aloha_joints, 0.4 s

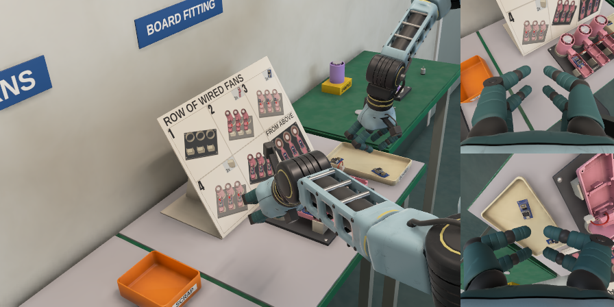R joints 107 45 -126 127 -103 69 -145, 385 -174 76, 13 -11 -99, 67 74 0, 15, tips 19 -15 109, 19 16 109, -19 16 109, -19 -16 109. L joints 101 95 -113 132 -97 37 -94, 450 253 164, 54 -45 -71, -64 -77 0, 18, tips 19 17 131, 19 -17 131, -19 -17 131, -19 17 131. Torso joints 694. Base. Camera 62 960 752, 47 -72 -50, -86 -51 -8
[1.756, 1.662, -1.974, 2.299, -1.686, 0.637, -1.635, 0.16, 0.019, 0.017, 0.131, 0.019, -0.017, 0.131, -0.019, -0.017, 0.131, -0.019, 0.017, 0.131, 1.871, 0.779, -2.196, 2.216, -1.806, 1.209, -2.528, 0.13, 0.019, -0.015, 0.109, 0.019, 0.016, 0.109, -0.019, 0.016, 0.109, -0.019, -0.016, 0.109, 0.694, 0.000, 0.000, 0.000]

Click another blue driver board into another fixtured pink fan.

[1.756, 1.661, -1.974, 2.298, -1.688, 0.637, -1.633, 0.16, 0.019, 0.017, 0.131, 0.019, -0.018, 0.130, -0.019, -0.017, 0.131, -0.019, 0.017, 0.131, 1.801, 0.838, -2.301, 2.205, -1.986, 1.099, -2.757, 0.14, 0.019, -0.015, 0.108, 0.019, 0.016, 0.108, -0.019, 0.015, 0.109, -0.019, -0.015, 0.109, 0.694, 0.000, 0.000, 0.000]
